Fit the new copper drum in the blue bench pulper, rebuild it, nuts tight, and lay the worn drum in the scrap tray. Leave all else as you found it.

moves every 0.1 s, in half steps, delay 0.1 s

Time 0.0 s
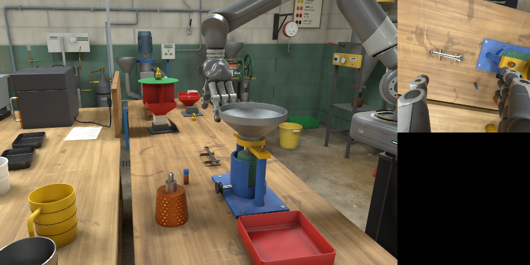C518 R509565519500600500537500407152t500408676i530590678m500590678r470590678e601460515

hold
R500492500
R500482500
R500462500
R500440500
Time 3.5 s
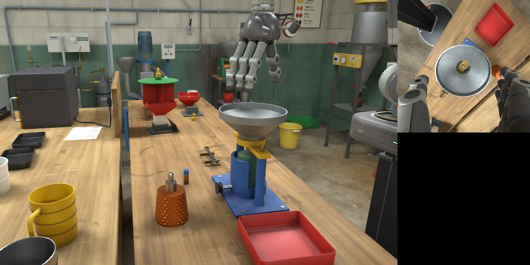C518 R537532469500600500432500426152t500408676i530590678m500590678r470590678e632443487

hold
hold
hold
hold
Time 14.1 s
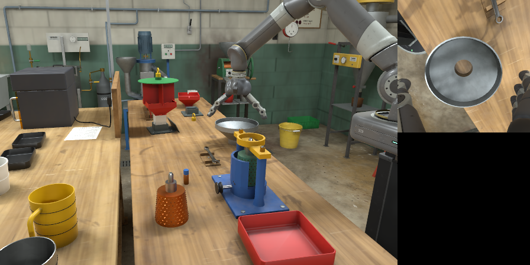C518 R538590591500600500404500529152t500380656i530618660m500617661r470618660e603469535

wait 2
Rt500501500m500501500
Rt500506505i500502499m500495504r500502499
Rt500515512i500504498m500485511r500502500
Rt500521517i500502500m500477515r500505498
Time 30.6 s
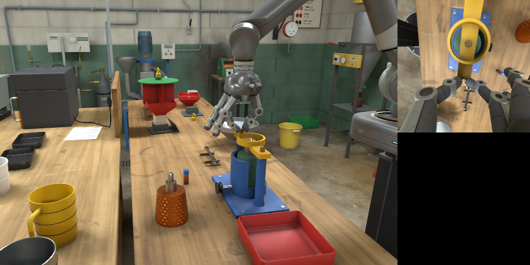C518 R530573492500600500412500453007t500484675i530595676m500514677r470605672e612450496

R498500498500442502500t500503499i500502500m500496499r500499501
R498500498500480502500t500499500i500502499m500501500r500498501
R498498500t500498500m500502500
R498498500500508500500t500497500m500503500
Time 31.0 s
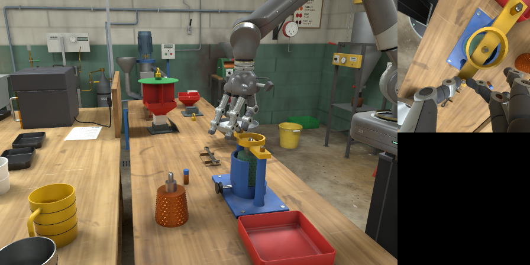C518 R529572492500600500427500431011t500482676i530596675m500516678r470603673e612449497

R498498500500544500500t500496500m500504500r500499501
R498498500500584500500t500495500i500513493m500504500r500510493
R500498500500600500500i500520488m500503500r500512492
R500500500500602500500t500498500i500519488m500502500
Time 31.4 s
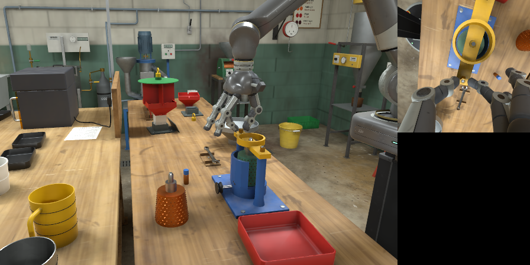C518 R529572492500600500403500477019t500477676i530607670m500520678r470610669e612449495

R500500500500602500500i500515489r500511492
R500500500500602500500i500509493m500501500
R500500500500602500500i500506495r500508493
R500500502500602500500i500504497r500505496
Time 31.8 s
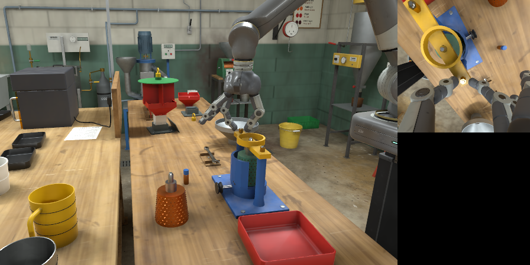C518 R529572493500600500415500553021t500477676i530622659m500521678r470619662e612449491

R500500502500602500500r500505496e501498494
R502500500500602502500r500504496
R502500500500602502500
R502500500500602500500r500503497
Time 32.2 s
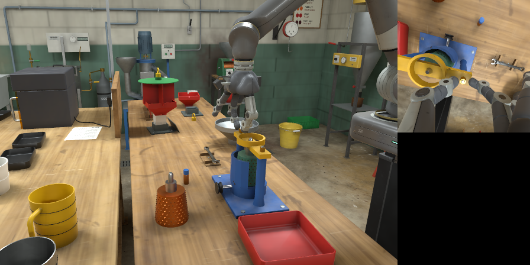C518 R529572493500600500468500595021t500477676i530625657m500521678r470622660e612449490

R500500500500602500500r500503497
R500500500500602500500t500504500m500497500
R502500500500602500500t500505500m500496500
R502502498500594500500t500505500
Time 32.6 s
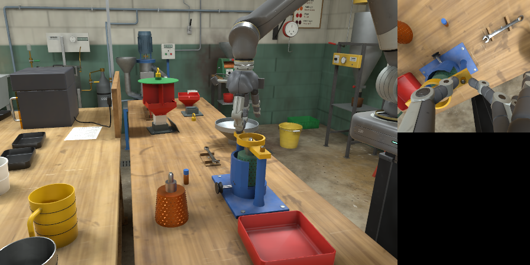C518 R530572493500600500553500585017t500479676i530625657m500519678r470620661e612449486

R500504500500558500500t500505500m500496500
Rt500505500m500496500
R500502500500502500500t500502500m500496500
R500502500500492500500m500499500
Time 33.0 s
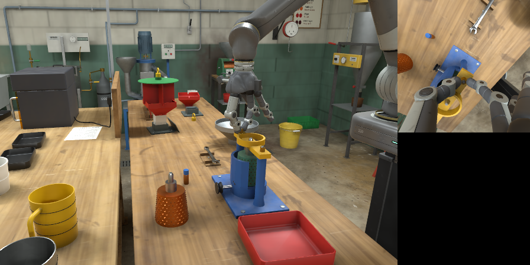C518 R529573493500600500573500568010t500483676i530625657m500516678r470620661e612449485

R500502500500456500500t500505498i500497502m500493497r500503497
R500502500500418500500t500509496i500493506m500487494r500499501
R500500502500400500500t500512495i500493506m500483493r500495504
R500500502500396500500i500492506r500493505
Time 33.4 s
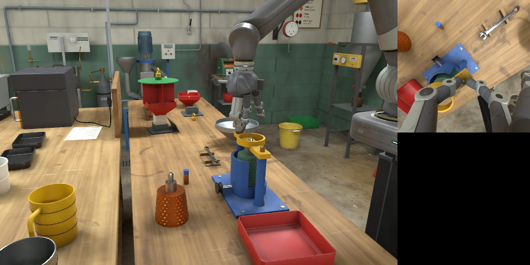C518 R529573493500600500539500592008t500484676i530620660m500515677r470619662e612449486

R500500500500398500500i500492506r500492506e500500520
R498500500500398500500i500492506r500492505
R498500502500398500500i500492505r500492505
R498500500500398500500i500492505
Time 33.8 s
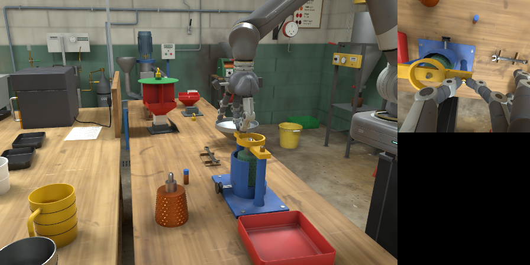C518 R529573493500600500462500592007t500484676i530611668m500514677r470609669e612449489

R498500500500398500500i500492505r500494504
R498500502500398500500i500492505r500494503
R498500500500398500500
R498500500500398500500
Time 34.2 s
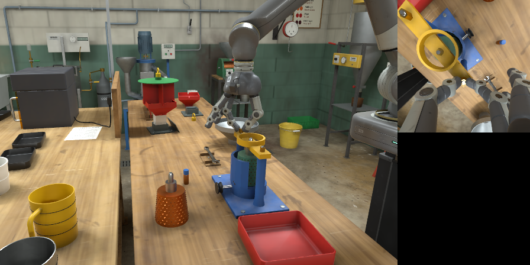C518 R529573492500600500404500529007t500484676i530600674m500514677r470600674e612449493

R498500500500398502500r500497501
R498500500500398502500i500499500r500496502
R498500500500398500500e498502522
R496500500500404500500i500499500r500497501
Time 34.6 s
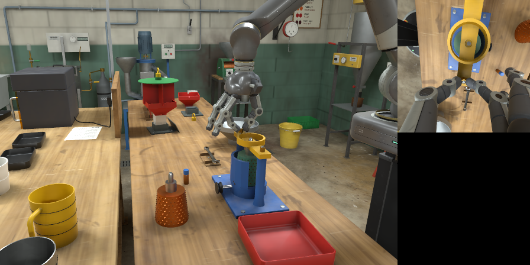C518 R530573492500600500407500462007t500484676i530598675m500514677r470597675e612449495

R496500500500440500500i500497501
hold
hold
hold
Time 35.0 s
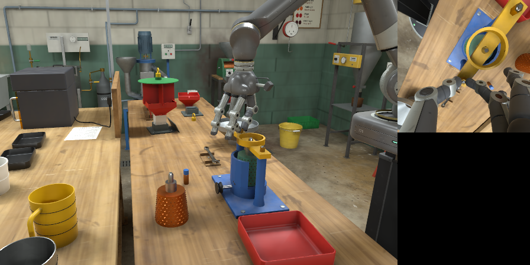C518 R530573492500600500427500432008t500483676i530596676m500514677r470595676e612449498

Rt500506498m500492497
Rt500499500m500499500
R498498500t500498500m500501500
R498496500500508500500t500498500m500503500
R498496500500544500500t500497500m500504500
R498498500500582500500t500495500i500509496m500505500r500508496
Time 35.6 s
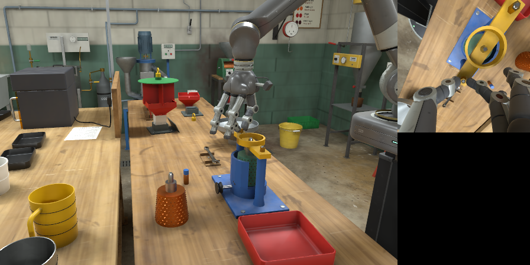C518 R529572493500600500423500437012t500481676i530596676m500516678r470595676e612449498

R500500498500600500500i500517491r500517491
R500500500500604500500i500520488r500517491
R500500500500602500500i500518487r500516489
R500500502500602502500r500514490
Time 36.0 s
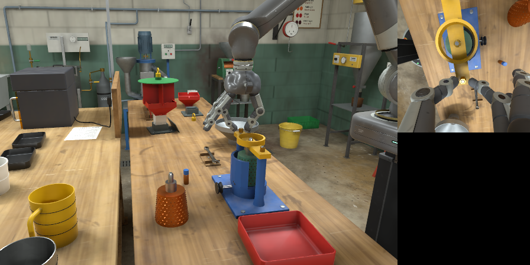C518 R529572493500600500400500507021t500476676i530614666m500521678r470611668e612449494

R500500500500602502500i500508493r500511491
R502498500500602500500
R502500500500602500500r500503497
R500500500500602500500m500501501
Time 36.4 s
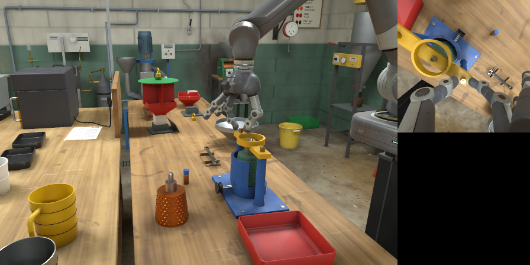C518 R529572493500600500442500582021t500476676i530624658m500521678r470624658e612449490

R500500500500602500500i500501499e499502494
R500500500500600500500m500501500
R502500502500602500500
R502500500500602500500t500505500m500495500
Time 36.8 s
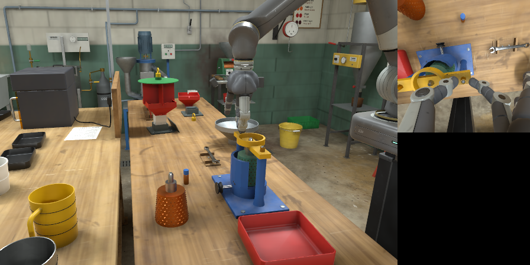C518 R529572493500600500507500600022t500476676i530624657m500522678r470624657e612449489

R500502498500602500500t500506500m500495500
R500502500500594500500m500495500
R500502500500558500500t500506500m500494500
R502502500t500506500m500495500
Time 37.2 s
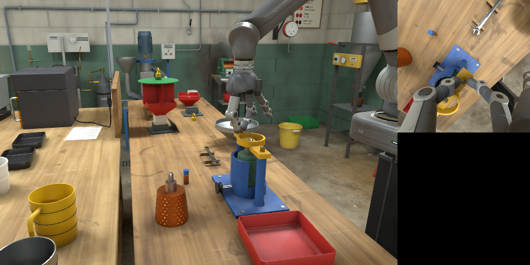C518 R529572493500600500571500570012t500481676i530625657m500517678r470624657e612449485

Rt500503500m500499500
R500504500500492500500t500504498i500498502m500493497r500499501
R500504500500456500500t500508496i500494505m500486494r500495505
R500502502500418500500t500511495i500493506m500481492r500493506
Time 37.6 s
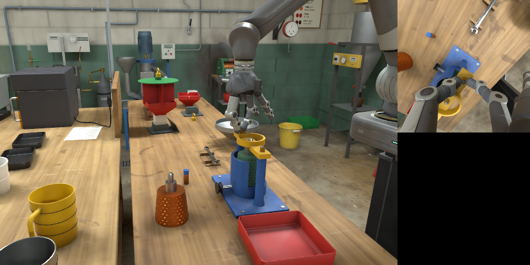C518 R529572493500600500563500578008t500484676i530623659m500515678r470623658e612449486

R500502502500400500500i500492506m500482492r500492506
R500502500502396500500t500512495i500492506r500492506
R500502500500396500500i500492506r500492506
R498500502500398500500i500492505r500492505
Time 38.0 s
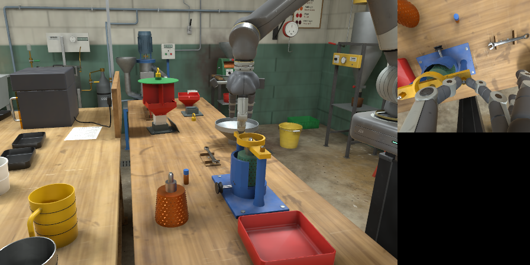C518 R529573493500600500500500600007t500484676i530614665m500514678r470615665e612449487

R498500502500398500500i500492505r500492505e498500520
R498502502500398500500i500492505r500492505
R498502500500398500500i500492505r500492505
R498500500500398500500i500492504r500492505
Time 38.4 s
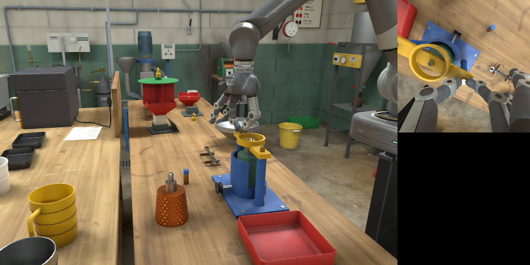C518 R529572492500600500423500563007t500484676i530603672m500514678r470603672e612449492

R498502500500398500500i500493504r500494503
R498502500500398500500
R498500500500398500500i500496502
R498502500500398500500i500498501r500498501
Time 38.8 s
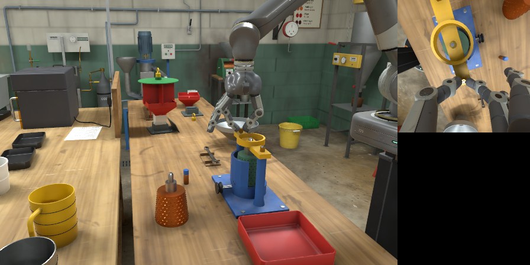C518 R530572492500600500400500491007t500484676i530596676m500514678r470597675e612449495

R498502500500398500500
R498500500500404500500t500509497i500499500m500487495
R496500500500442500500t500503499i500499500m500495499r500500499
R498500498500480500500t500499500i500501500m500501500r500501499
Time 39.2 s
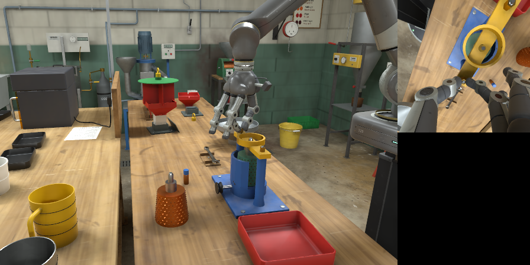C518 R530572492500600500426500433008t500483676i530594676m500514678r470596676e612449497

R498498498t500498500i500501500m500502500
R498498500500508502500t500497500m500503500
R498498500500540502500t500496500m500504500r500501500e502500502
R498498500500574500500t500495499i500514492m500505500r500513493
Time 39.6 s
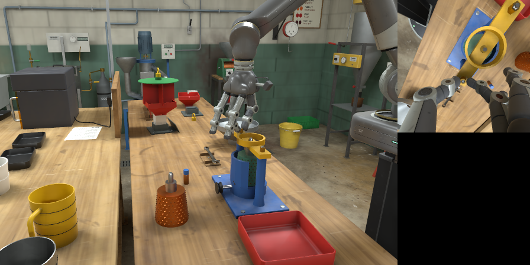C518 R529572492500600500423500436013t500480676i530596676m500517678r470597675e612449497

R500500502500590500500i500521487r500520488
R500500500500592500500t500498500i500520487r500519488
R500498500500590500500i500515489r500515489
R500498500500590500500i500510492r500509493
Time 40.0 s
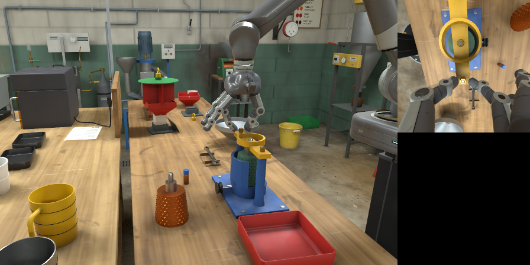C518 R529572492500600500400500506022t500476676i530618663m500521678r470618662e612449494

R500500502500590500500r500506495
R500500500500590500500i500504497
R500500500500590502500
R500500500500590502500t500505500m500496500r500501499
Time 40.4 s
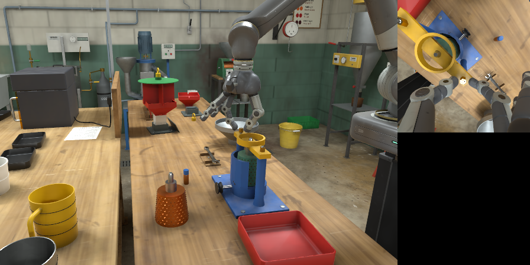C518 R529572493500600500428500569022t500476676i530625657m500521678r470624658e612449491

R502500500500590500500m500495500
R502502500500584500500t500506500m500495500
R500504500500552500500t500506500m500495500
R500504502500518500500t500505500m500495500
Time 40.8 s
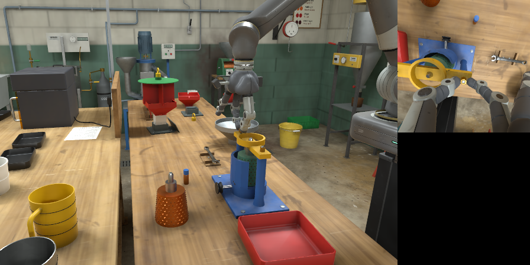C518 R529572493500600500477500597011t500482676i530625657m500516678r470624657e612449489

Rt500501499m500499499
R500502502500492500500t500505498i500499501m500493497r500498502
R500504500500460500500t500509496i500495505m500486494r500493506
R500502500500426500500t500512495i500491507m500483493
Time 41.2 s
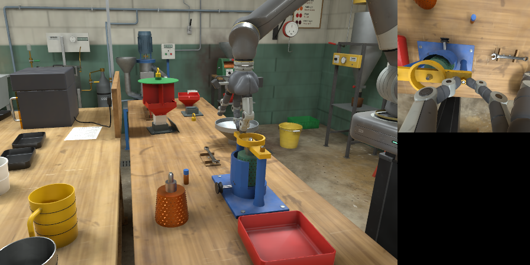C518 R529572493500600500472500596009t500482676i530624657m500515678r470624658e612449489

R500500500500412500500i500492507r500492506e500502518
R500500500500408500500i500492506r500492506
R498500500500408500500i500492506r500492506
R498500500500410500500i500492505r500492505
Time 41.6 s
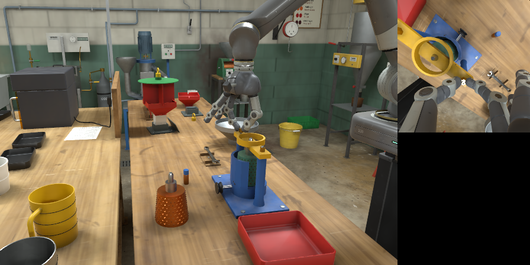C518 R529572492500600500414500550007t500483676i530613667m500514678r470612667e612449493

R498500500500410500500i500492505m500484493r500492505
R498500500500408500500i500493504r500492505
R498500500500410500500i500492504r500492505
R498500500500410500500
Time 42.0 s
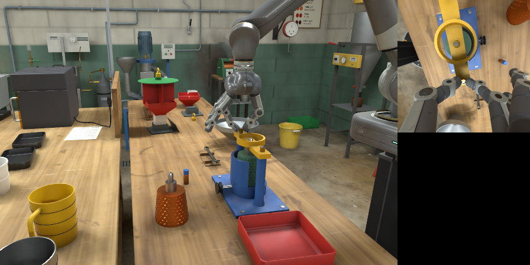C518 R529572492500600500400500492007t500483676i530605672m500514678r470604672e612449494

R498500500500410500500i500494503
R498500500500416500500i500494503r500499500
R498500500500448502500
R498502500500482502500
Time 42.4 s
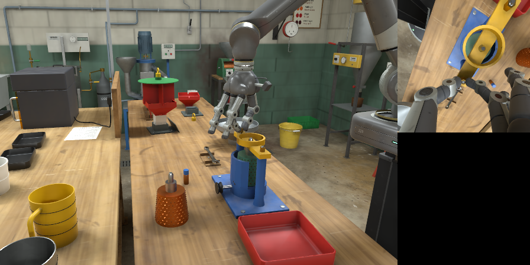C518 R530572492500600500425500434007t500483676i530597675m500514678r470599675e612450497

R496500500500498500500r500497501
R496500500
Ri500499500r500496501
Rt500509497m500488495r500498501
Rt500503499m500496499r500501500
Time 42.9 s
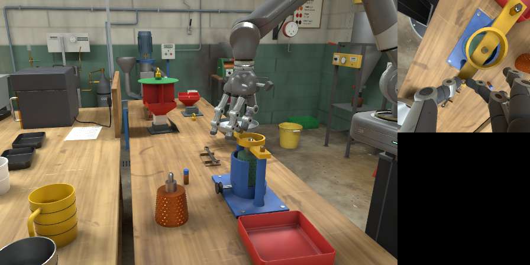C518 R530572492500600500427500431008t500483676i530594676m500514678r470595676e612450497

R498498500t500499500i500501500m500501500r500502499
Rt500498500m500502500r500502499
R498498500500508500500t500497500m500503500
R498498500500540500500t500496500m500504500
R498498500500574500500t500495500i500514492m500505500r500513493e502498496
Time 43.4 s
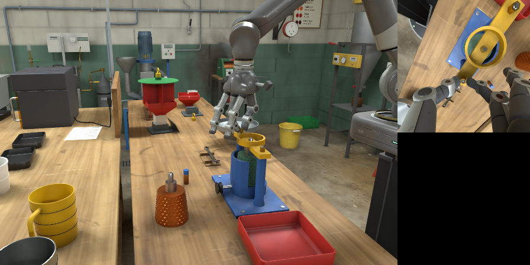C518 R529572492500600500419500442015t500479676i530595676m500517678r470597675e612449496

R500498500500588500500t500497500i500518489r500519489
R500500500500590500500i500519488r500519488
R500500500500590500500i500517488r500514489
R500498500500592500500i500512491m500501500r500509492
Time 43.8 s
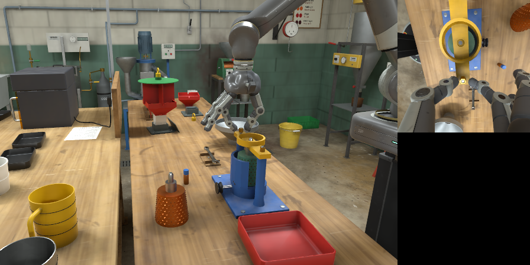C518 R529572492500600500400500498021t500477676i530614665m500521678r470617664e612449495

R500498502500592500500r500506495
R500500502500590500500i500504497r500504497
R500500500500590500500
R502500500500590500500t500505500m500496500
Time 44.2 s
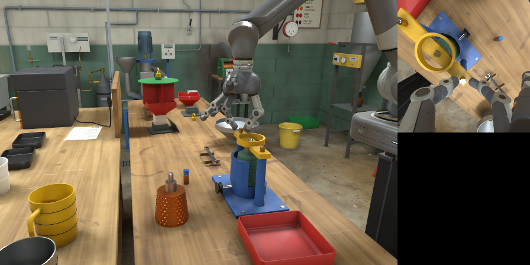C518 R529572493500600500428501569022t500477676i530625657m500522678r470625657e612449491

R502502500500590500500m500495500
R500502500500584500500t500505500
R500502500502552500500t500505500m500495500
R500502500t500505500m500495500
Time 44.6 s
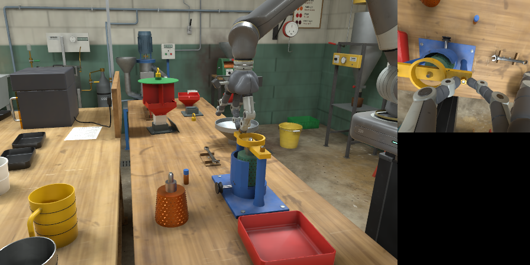C518 R529572493500600500475500597013t500481676i530625657m500517678r470625657e612449489

R500504502t500500499m500495500
R500504502500494500500t500503498m500496498
R500502500500470500500t500508497i500496503m500490495r500496503
R500502500500444500500t500512496i500492507m500485493r500492507e502500516
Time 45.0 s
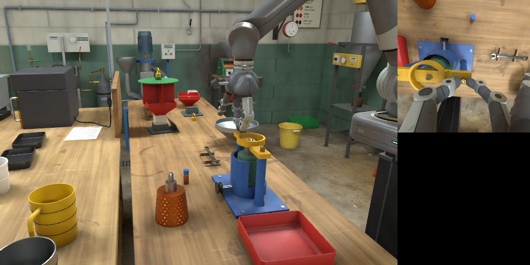C518 R529572493500600500468500595009t500482676i530624658m500514678r470624658e612449489

R500500500500434500500t500512496m500484493r500492506
R500500502500430500500i500492506r500492506
R498500500500418500500i500492506r500492506
R498498500500406500500i500492506r500492505
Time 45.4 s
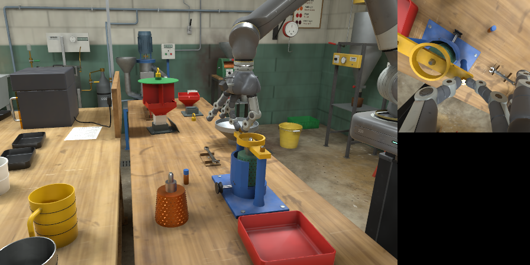C518 R529572492500600500429500570007t500483676i530615665m500514678r470614665e612449492

R498498500500400500500i500492505r500492505
R498498500500398500500i500494504r500492505
R498496500500400500500r500492505
R498496500500400500500i500496502r500492504
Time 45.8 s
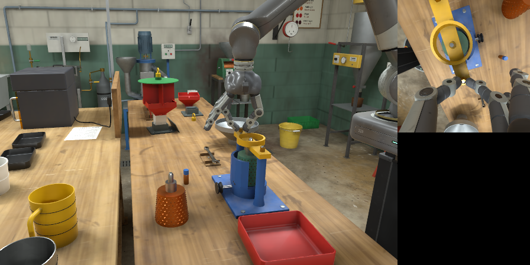C518 R529572492500600500400500501007t500483676i530606671m500514678r470605671e612449494

R498494500500430500500
R498494500500472500500
R498494500i500496502r500496502
hold
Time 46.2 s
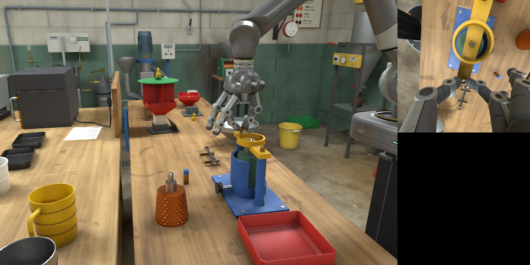C518 R529571492500600500408500461007t500483676i530602673m500514678r470598675e613449496

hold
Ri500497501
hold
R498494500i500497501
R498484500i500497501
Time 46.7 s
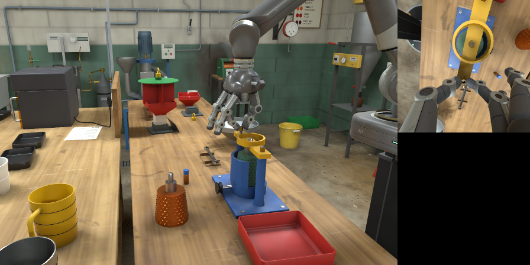C518 R529571492500600500408500461007t500483676i530597675m500514678r470595677e613449496

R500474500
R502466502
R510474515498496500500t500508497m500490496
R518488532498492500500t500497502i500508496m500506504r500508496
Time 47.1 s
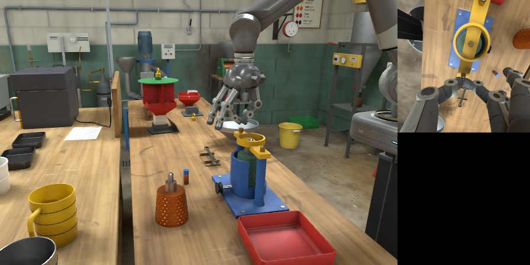C518 R529566493500600500408500461000t500488674i530595676m500507675r470595677e615448495

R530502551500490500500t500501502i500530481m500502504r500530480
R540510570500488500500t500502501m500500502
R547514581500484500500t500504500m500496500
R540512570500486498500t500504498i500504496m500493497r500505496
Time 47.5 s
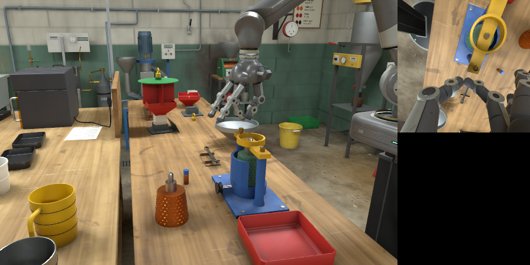C518 R535565503499600500411499454000t500488676i530619662m500510678r470618662e621446496

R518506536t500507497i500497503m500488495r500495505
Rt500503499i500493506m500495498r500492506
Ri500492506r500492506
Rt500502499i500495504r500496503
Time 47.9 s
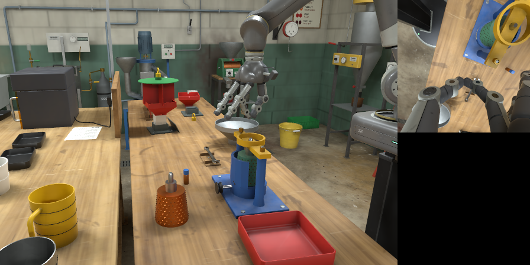C518 R540567512500600499414500449000t500489676i530619662m500508678r470617664e623446498

Ri500497502m500496498
R500500498500502500500t500502499i500498501m500497499r500505496
R497500492500512500500t500497499i500502499m500502499r500509493
R492500487500526500500t500490500i500508494m500510500r500507494
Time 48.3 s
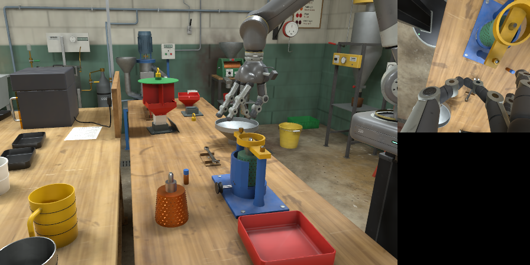C518 R540567512500600500414500449000t500489676i530614665m500509678r470612668e623446498

R485500475500544500500t500487500i500510492m500513500r500507495
R480500466500560500500r500505496
R478500462500568500500
R477500460500572500500t500498500m500502500r500505496
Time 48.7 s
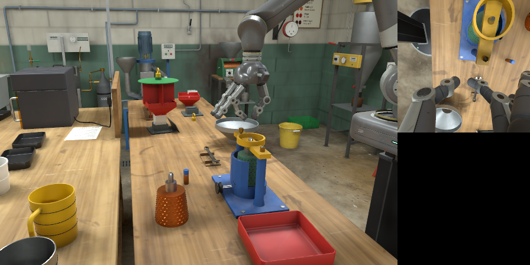C518 R537567506500600500401500486020t500477676i530624658m500521678r470618663e620446496

R477500458500572500500r500505495
R479502458500572500500r500505495
R480500462500570502500
R480500466500560502500r500503497
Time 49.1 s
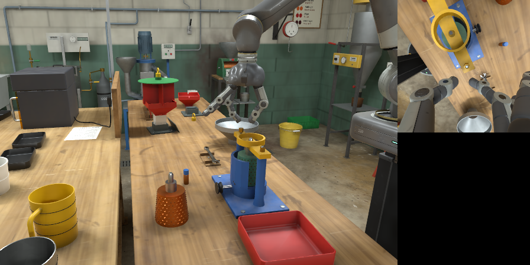C518 R532567497500600500408500540022t500476676i530624657m500522678r470620661e616447493

R487500475500542500500
R492500485500526500500r500503497
Rr500503497
R500500500500502500500r500506494
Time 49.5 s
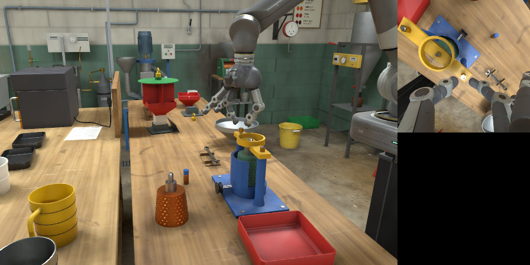C518 R529567493500600500423500564022t500476676i530624657m500522678r470618663e615448491

hold
hold
hold
R500510500
